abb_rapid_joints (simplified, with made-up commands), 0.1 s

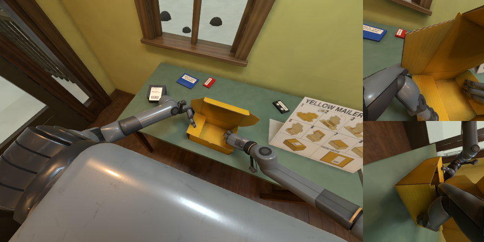R joints 18 67 -69 104 -49 -3 46, 459 -152 39, 64 -2 -77, 4 100 1, 20, tips 16 27 123, 25 66 125, 6 63 124, -14 60 121. L joints 9 39 -36 104 61 -44 47, 492 66 66, -28 -75 -60, -94 10 32, 96, tips 17 11 121, 29 -106 123, 6 -107 124, -18 -107 121. Torso joints 738. Base. Head 21 60. Camera 111 24 696, 47 18 -87, 36 -93 0
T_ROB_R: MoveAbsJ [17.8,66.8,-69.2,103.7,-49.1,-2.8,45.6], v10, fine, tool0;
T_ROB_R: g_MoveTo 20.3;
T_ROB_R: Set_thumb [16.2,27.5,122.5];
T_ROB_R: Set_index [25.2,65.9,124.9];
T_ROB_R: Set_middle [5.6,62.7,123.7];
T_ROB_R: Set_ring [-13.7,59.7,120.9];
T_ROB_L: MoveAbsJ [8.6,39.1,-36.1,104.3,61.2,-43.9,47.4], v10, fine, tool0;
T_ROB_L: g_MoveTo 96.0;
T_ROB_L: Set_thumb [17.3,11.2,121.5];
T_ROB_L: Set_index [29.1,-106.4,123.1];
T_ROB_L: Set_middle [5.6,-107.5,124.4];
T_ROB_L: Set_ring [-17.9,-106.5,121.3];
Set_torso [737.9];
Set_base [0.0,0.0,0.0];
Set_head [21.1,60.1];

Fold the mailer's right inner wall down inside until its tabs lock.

T_ROB_R: MoveAbsJ [6.5,62.0,-57.3,102.4,-55.0,-1.7,40.2], v500, fine, tool0;
T_ROB_R: g_MoveTo 3.3;
T_ROB_R: Set_thumb [18.2,42.5,118.5];
T_ROB_R: Set_index [24.2,50.9,120.9];
T_ROB_R: Set_middle [5.6,57.7,122.7];
T_ROB_R: Set_ring [-13.8,58.3,120.9];
T_ROB_L: MoveAbsJ [8.6,39.0,-36.5,103.6,61.0,-43.5,46.3], v50, fine, tool0;
T_ROB_L: Set_thumb [8.6,7.2,121.2];
T_ROB_L: Set_index [28.9,-107.4,123.0];
T_ROB_L: Set_middle [5.6,-107.7,124.4];
T_ROB_L: Set_ring [-18.0,-101.9,122.5];
